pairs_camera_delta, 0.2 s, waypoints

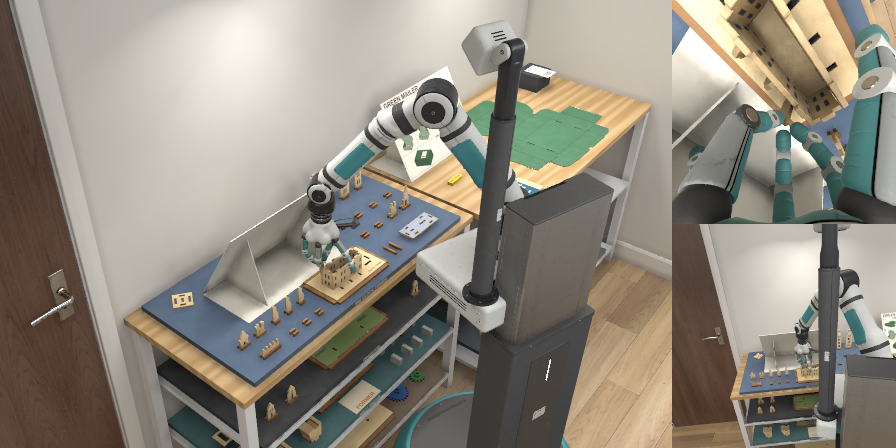R -45 102 2209, -2 79 61, -69 42 -58, 12, tips 0 -13 146, 99 -32 140, 9 12 147, -9 11 146, -102 -33 138. Base. Camera 1461, -1 -81 -58

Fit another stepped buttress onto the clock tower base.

position x=+0 y=-5 z=-2 rotation rx=+2.5 ry=+2.5 rz=+6.0 grip=+1 thumb thumb_x=+0 thumb_y=-1 thumb_z=+0 index index_x=+12 index_y=-4 index_z=-9 middle middle_x=-1 middle_y=-1 middle_z=-1 ring ring_x=+1 ring_y=+0 ring_z=+0 little little_x=-4 little_y=-1 little_z=-4
